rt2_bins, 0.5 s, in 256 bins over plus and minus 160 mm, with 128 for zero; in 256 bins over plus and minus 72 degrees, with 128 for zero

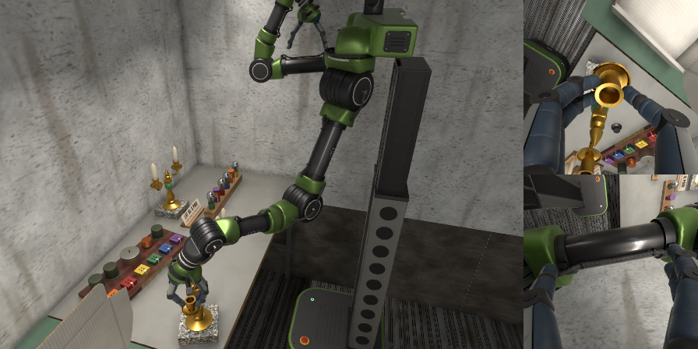R 270 -208 1615, 0 0 -100, 100 0 0, 126, tips 0 -75 146, 12 74 147, -12 74 147. L 441 655 1044, 0 0 -100, 86 50 -1, 25, tips 0 21 145, 12 -21 146, -12 -21 146. Base. Camera 48 1271 1854, 24 -84 -49, -96 -27 -1

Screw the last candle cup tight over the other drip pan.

0 128 128 128 128 128 128 0 128 128 128 128 128 128 128 128 128 128 127 128 128 128 27 245 128 115 123 128 139 125 128 139 125 128 128 128
